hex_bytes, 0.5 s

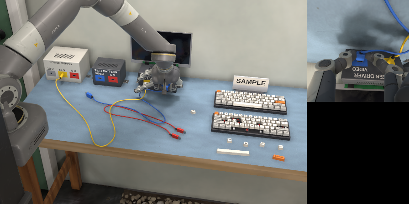R 55 954 1430, 7 88 48, -99 1 14, 15, tips 0 -14 176, 30 126 155, 0 25 178, -30 121 159. Camera 1822, 0 58 81, 100 0 0

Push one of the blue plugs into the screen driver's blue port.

76D7F48518057EF7FCFF9800800800800800800800800800800800800
